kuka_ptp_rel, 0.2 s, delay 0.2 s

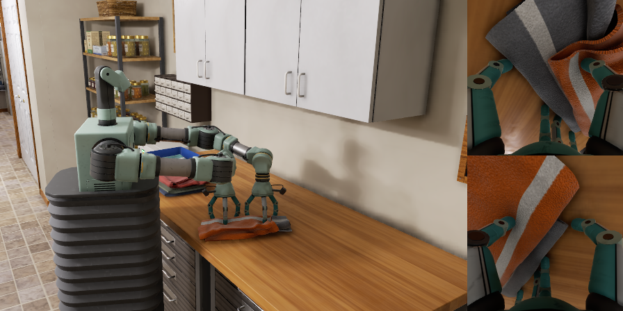R joints 83 -3 -99 81 -133 111 144, 455 56 21, -1 -19 -98, 8 98 -19, 97, tips 0 -61 146, 47 28 146, -47 27 146. L joints 84 12 -99 58 -107 86 -74, 611 47 21, -2 -17 -99, -8 -98 17, 118, tips 0 70 146, 57 -33 147, -57 -33 147. Torso joints 480. Base. Camera 243 -1589 765, 14 95 -28, 99 -15 1

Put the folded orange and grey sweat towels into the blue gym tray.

R: PTP_REL {A1 0.25, A2 -0.11, A3 -0.44, A4 -0.03, A5 0.13, A6 0.50, A7 -0.25}
R: GRIP(61.3)
R: SET_thumb({thumb_x 0.0, thumb_y 10.8, thumb_z -0.4})
R: SET_index({index_x -6.2, index_y -4.1, index_z -1.5})
R: SET_middle({middle_x 6.1, middle_y -4.1, middle_z -1.5})
L: PTP_REL {A1 -0.14, A2 -0.11, A3 0.31, A4 -0.24, A5 0.33, A6 -0.11, A7 -0.20}
L: GRIP(89.4)
L: SET_thumb({thumb_x 0.0, thumb_y 2.3, thumb_z 0.0})
L: SET_index({index_x -5.4, index_y 3.1, index_z 0.0})
L: SET_middle({middle_x 5.8, middle_y 3.4, middle_z 0.0})
